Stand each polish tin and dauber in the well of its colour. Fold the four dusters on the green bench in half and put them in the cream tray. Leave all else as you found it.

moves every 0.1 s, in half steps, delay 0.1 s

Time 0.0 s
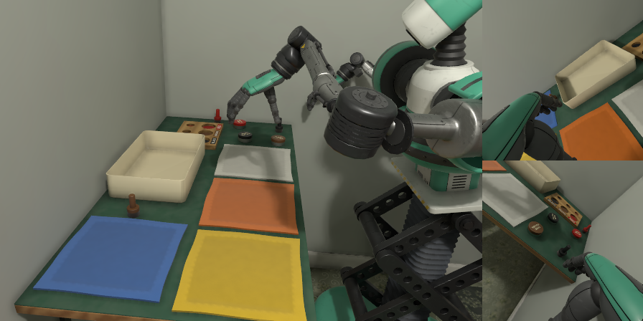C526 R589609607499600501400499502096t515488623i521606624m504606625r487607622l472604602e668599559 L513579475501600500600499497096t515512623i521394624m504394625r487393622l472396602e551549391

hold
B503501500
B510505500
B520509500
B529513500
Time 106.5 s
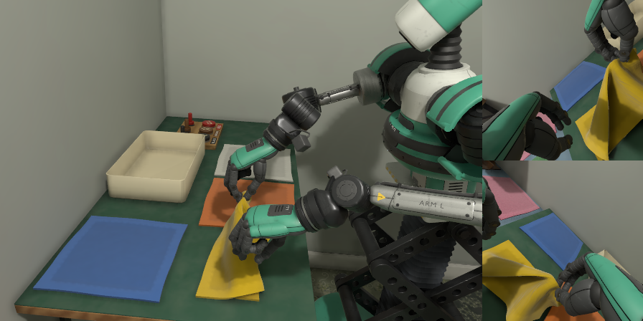C526 R508606423500600500400500491000t516543622i522559626m505558625r490543556l478542551e547578507 L512611381471596506593530478017t514469624i524437626m506437625r490459565l479461559e619551328

L524520516507500523500t501501500i500498500m500499500
L520522515507500523500t500506500i500494500m500494500
L518524515506500525500t500502500i500498500m500498500
L516528515504498525500t500506500i500495500m500494500
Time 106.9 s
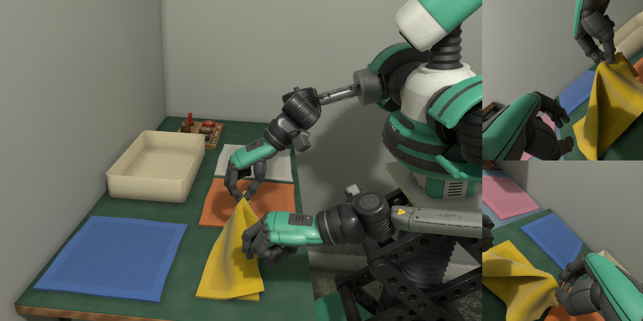C526 R508606423500600500400500491000t516543622i522559626m505558625r490543556l478542551e547578507 L516615385456589511587546480026t515473624i524432625m506433625r490460566l479461560e623553328

L514532514504498525500t500507500i500494500m500494500
L512536516506500525500
L510540516506502525500m500497500
L508538515505502523500
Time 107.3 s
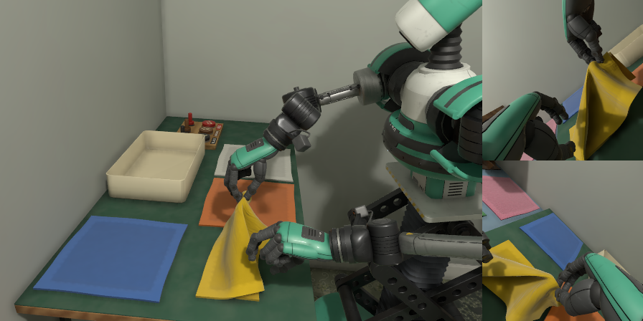C526 R508606423500600500400500491000t516543622i522559626m505558625r490543556l478542551e547578507 L518622388441579513578561483039t515480624i524426625m506426625r490460566l479461560e621558328

L506534513505502521500
L504524511504500515500
L505516509503500509500
L503506505501500504500
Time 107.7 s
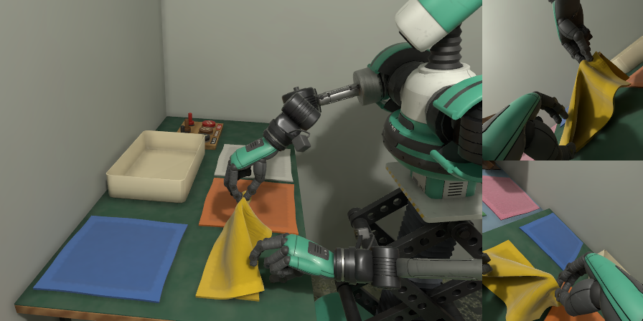C526 R508606423500600500400500491000t516543622i522559626m505558625r490543556l478542551e547578507 L519628390431571516569571485040t515481624i524426625m506426625r490460566l479461560e613560328

L502502502
hold
hold
L498498500502500500500
L498498500504498501500
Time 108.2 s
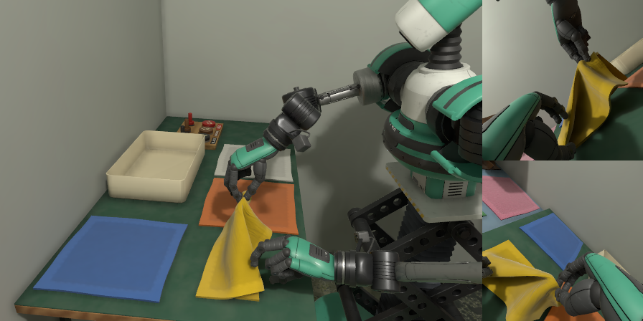C526 R508606423500600500400500491000t516543622i522559626m505558625r490543556l478542551e547578507 L519629390430570516568572485040t515481624i524426625m506426625r490460566l479461560e612560328

L498500498508496501500
L498502498512494500500
L496500499516494500500
L494500499518494501500
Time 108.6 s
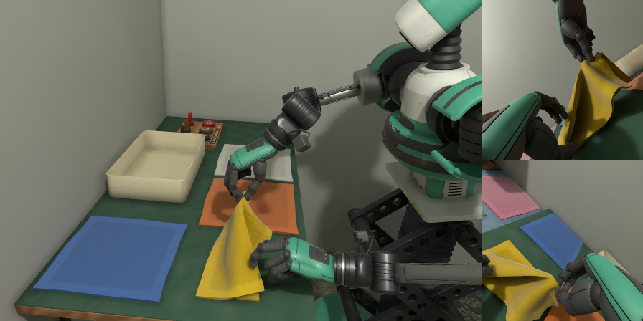C526 R508606423500600500400500491000t516543622i522559626m505558625r490543556l478542551e547578507 L519629390430568519568573492040t515481624i524426625m506426625r490460566l479461560e611561328

L494500499520492501500
L496500499520492501500
L496500499520492501500
L496502499518492499500
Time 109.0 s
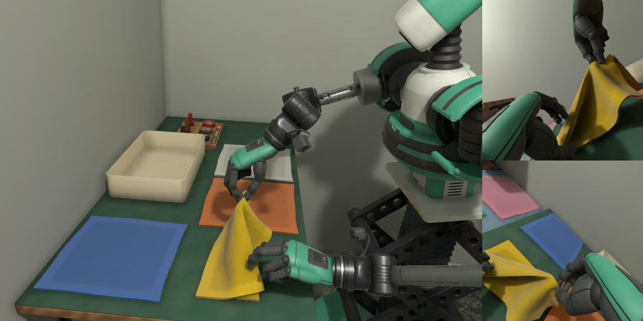C526 R508606423500600500400500491000t516543622i522559626m505558625r490543556l478542551e547578507 L518629390428565524568573505040t515481624i524426625m506426625r490460566l479461560e607561329

L494502499518492499500
L492500499518494501500
L490500499518494501500
L486502498516494500500m500501500
